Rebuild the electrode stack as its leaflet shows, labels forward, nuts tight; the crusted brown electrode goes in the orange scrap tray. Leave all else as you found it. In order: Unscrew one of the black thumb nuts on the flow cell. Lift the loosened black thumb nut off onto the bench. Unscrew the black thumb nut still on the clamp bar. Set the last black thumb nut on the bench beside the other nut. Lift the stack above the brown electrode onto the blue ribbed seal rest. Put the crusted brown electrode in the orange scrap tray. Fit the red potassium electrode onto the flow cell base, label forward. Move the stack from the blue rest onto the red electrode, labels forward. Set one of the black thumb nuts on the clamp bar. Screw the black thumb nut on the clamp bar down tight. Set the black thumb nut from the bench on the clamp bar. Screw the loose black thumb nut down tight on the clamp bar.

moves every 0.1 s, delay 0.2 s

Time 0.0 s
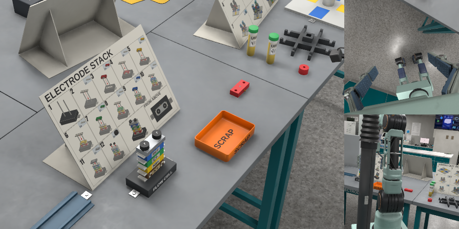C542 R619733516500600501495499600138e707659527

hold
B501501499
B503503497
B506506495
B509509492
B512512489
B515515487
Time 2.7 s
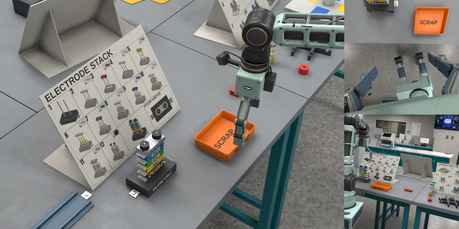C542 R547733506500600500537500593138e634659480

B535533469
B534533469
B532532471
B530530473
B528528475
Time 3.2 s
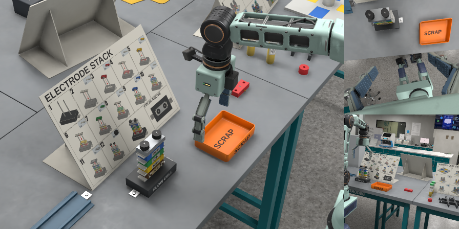C542 R526733508500600500548500588138e609659472

B526525477
B523523479
B521520481
B518518483
B516516486
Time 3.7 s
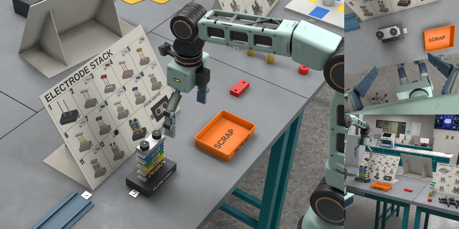C542 R511733511500600500556500583138e590659468

B513513488
B510510491
B506507494
B503504497
hold
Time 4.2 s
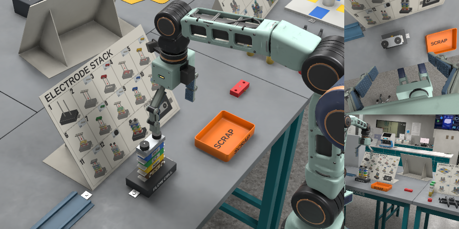C542 R504733514500600500560499580138e579659467

hold
R500501501500505500460
R499502501500511500460
R497503502500521500460
R495504503500531500460
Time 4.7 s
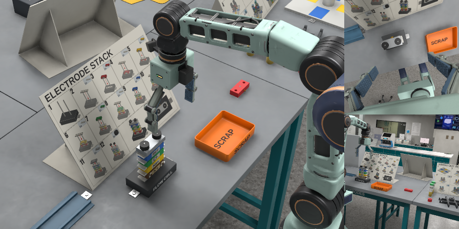C542 R503734514500600500564499577134e578659466

R495505504500538500460
R495506504500541500460
R494506504500542500460
R494506504500542500471
R495506504500543500500
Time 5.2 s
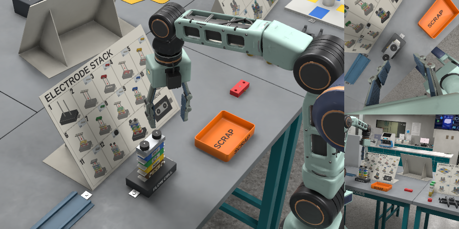C542 R501736516501600500597499523066e575660468

R495507504500543500500
R494507504500542500500
R495506505501543501500
R495506505501544501500
R495506504500543500500
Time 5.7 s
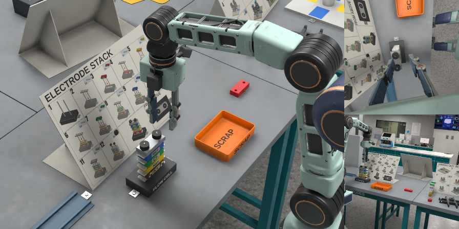C542 R498740518501600500584499445044e571661471

R494507504500542500500
R494508504500542500500
R495509503500539500500
R496510504500535500500
R497509502500525500500
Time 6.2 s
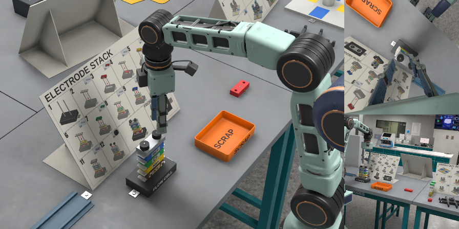C542 R495744521501600500518500402044e568662472

R498507501500514500500
R499504501501506500500
hold
hold
R501507500
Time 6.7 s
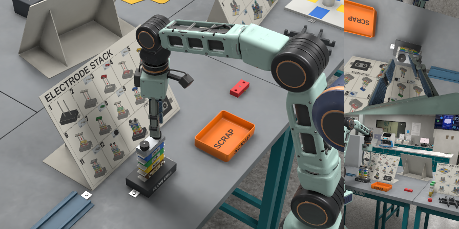C542 R494747522501600501485501401044e566662473

R501513500
R500514500
R500512500
R500507500
hold
